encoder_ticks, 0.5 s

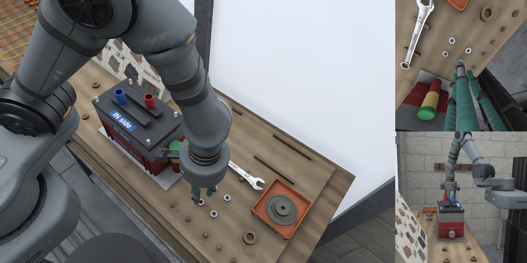R joints -18 77 33 125 -7 26 -48, 368 -212 935, 0 0 -100, -28 -96 0, 29. Torso joints 835. Base. Camera 155 -365 1560, 46 37 -81, 65 -76 2
1841,2922,2425,3469,1971,2341,1497,29,835,0,0,2048

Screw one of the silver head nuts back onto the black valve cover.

1833,2936,2491,3467,1998,2257,1495,29,835,0,0,2048
